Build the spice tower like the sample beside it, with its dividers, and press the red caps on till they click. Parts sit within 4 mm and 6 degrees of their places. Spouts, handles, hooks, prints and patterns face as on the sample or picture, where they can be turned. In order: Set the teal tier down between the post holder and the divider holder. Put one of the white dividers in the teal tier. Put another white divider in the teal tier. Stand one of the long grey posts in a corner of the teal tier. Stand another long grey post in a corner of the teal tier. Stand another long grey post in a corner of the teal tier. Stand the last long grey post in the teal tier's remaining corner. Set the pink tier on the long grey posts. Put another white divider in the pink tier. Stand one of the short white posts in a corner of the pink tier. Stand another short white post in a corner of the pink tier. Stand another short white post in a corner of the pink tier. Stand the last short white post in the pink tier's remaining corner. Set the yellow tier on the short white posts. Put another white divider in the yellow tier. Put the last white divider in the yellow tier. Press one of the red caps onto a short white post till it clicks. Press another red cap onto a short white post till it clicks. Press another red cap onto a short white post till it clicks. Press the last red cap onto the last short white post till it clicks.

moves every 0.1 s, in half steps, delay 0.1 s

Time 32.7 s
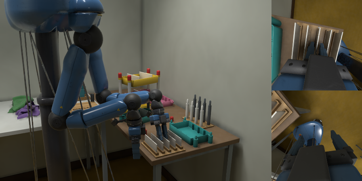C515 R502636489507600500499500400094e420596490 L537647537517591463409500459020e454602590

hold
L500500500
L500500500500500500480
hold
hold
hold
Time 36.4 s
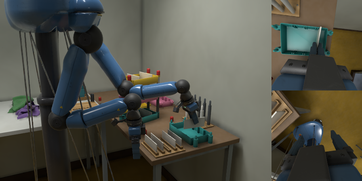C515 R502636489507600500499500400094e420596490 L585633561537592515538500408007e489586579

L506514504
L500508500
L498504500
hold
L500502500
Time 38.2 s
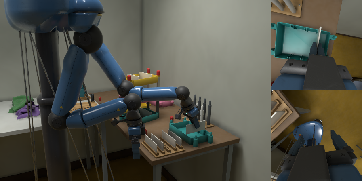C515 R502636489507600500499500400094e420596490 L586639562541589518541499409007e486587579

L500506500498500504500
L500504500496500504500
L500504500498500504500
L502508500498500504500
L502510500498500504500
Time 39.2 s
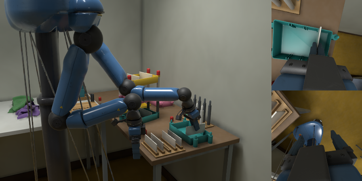C515 R502636489507600500499500400094e420596490 L586642562537592516541499409007e489586579

L500528498
L500528500
L500524500
L500518500
L500510500500500500513
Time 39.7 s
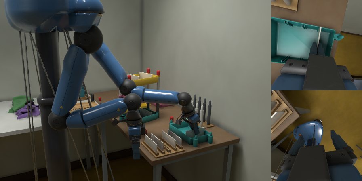C515 R502636489507600500499500400094e420596490 L586649562537592516541500409007e490585578

L500504500
hold
hold
L500498500
L500484500
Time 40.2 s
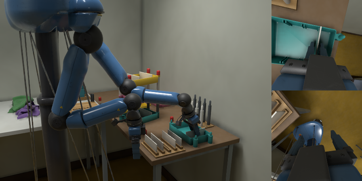C515 R502636489507600500499500400094e420596490 L586649562537592516541500409020e490585578

L498470500
L494456498500502500500
L490448495500508500500
L477460489500518500500
L465480484500528500500
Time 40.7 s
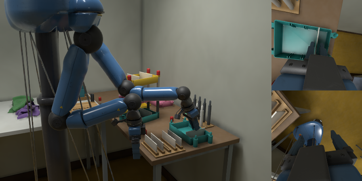C515 R502636489507600500499500400094e420596490 L584639561538591513535499406020e486588579

L459490481500534500500
L457492479500536500500
L457494479500536500500
L455496479502534500500
L455496479502534500500
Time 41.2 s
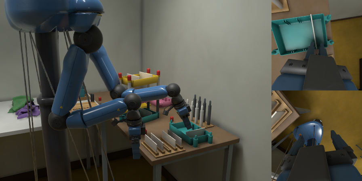C515 R502636489507600500499500400094e420596490 L571637555541591501502500400020e473595583

L455494479500536500500
L455494481500536500500
L453494483500536500500
L453494483500536500500
L455494481500534500500
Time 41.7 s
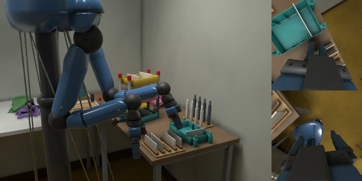C515 R502636489507600500499500400094e420596490 L558635550539591487467500406020e463599586

L455494479500534500500
L453496479498536500500
L455498479498536500500
L454500477500536500500
L454502475500536502500
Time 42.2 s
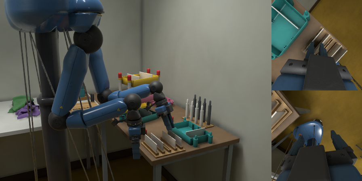C515 R502636489507600500499500400094e420596490 L545634544532591474437500422020e455601589

L456504473500534500500
L456506473500534500500
L458506473500536500500
L460506472500534500500
L462506474500530500500
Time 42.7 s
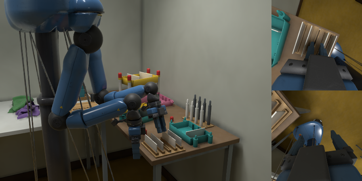C515 R502636489507600500499500400094e420596490 L533636536522591465415500448020e450602590

L473504482500522500500
L483504489500514500500
L492502495
L498500498500502502500
hold
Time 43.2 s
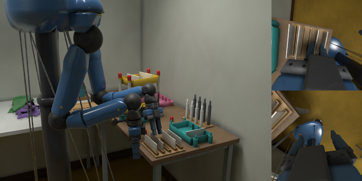C515 R502636489507600500499500400094e420596490 L529636533517591463409500459020e449602590

hold
L502512500
L502526500
L502540502
L502546502
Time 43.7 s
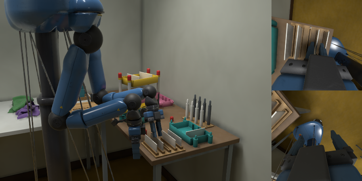C515 R502636489507600500499500400094e420596490 L529642533517591463409500459020e449602591

L500540500
L498528500
L498514500
hold
hold
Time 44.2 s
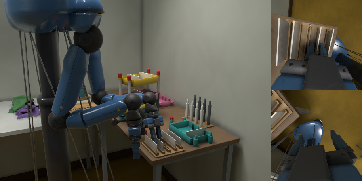C515 R502636489507600500499500400094e420596490 L529649534517591463409500459020e448603591

L500500500500500500480
hold
hold
hold
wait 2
L500496500
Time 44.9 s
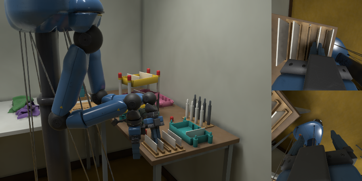C515 R502636489507600500499500400094e420596490 L529649534517591463409500459007e448603591

L502484500
L500472502
L495464510500496500500
L491462521500488500500
L486474535500478500500
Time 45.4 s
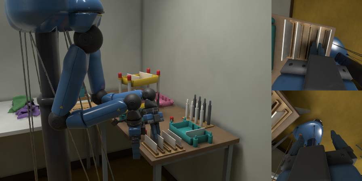C515 R502636489507600500499500400094e420596490 L528641536519591463411500455007e447603592

L485486549500470500500
L489484555500466500500
L499472552500466500500
L511456549500466500500
L523446547500464500500
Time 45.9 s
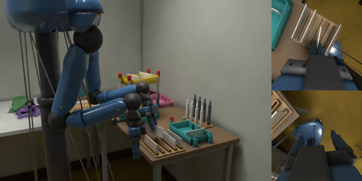C515 R502636489507600500499500400094e420596490 L527633550529591470429500429007e439603596

L533448544502464500500
L537454542502466500500
L541464540500466500500
L545476539500464500500
L547488539500464500500
